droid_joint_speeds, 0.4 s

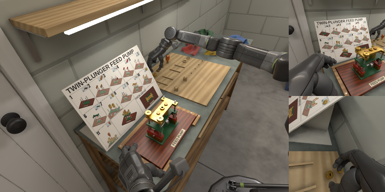R joints 88 50 -63 38 97 -70 -48, 648 -492 60, 0 0 -100, 87 50 0, 34, tips 15 22 124, 24 72 125, 7 72 126, -10 40 66, -21 39 59. L joints 82 60 -66 106 105 -46 20, 519 137 152, -13 -60 -79, -89 43 -18, 96, tips 15 12 123, 21 -106 124, 4 -106 125, -13 -107 122, -28 -104 102. Torso joints 193. Base. Camera 426 362 610, 26 -71 -65, -96 -28 -8

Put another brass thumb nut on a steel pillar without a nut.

[-0.08, -0.08, 0.03, -0.11, 0.00, 0.08, -0.08, 0.64, 0.000, 0.000, 0.000, 0.000, 0.000, 0.000, 0.000, 0.000, 0.000, 0.000, 0.000, 0.000, 0.000, 0.000, 0.000, 0.00, 0.00, 0.00, 0.00, 0.00, 0.00, 0.00, 0.00, 0.000, 0.000, 0.000, 0.000, 0.000, 0.000, 0.000, 0.000, 0.000, 0.000, 0.000, 0.000, 0.000, 0.000, 0.000, 0.000, 0.000, 0.000, 0.000]
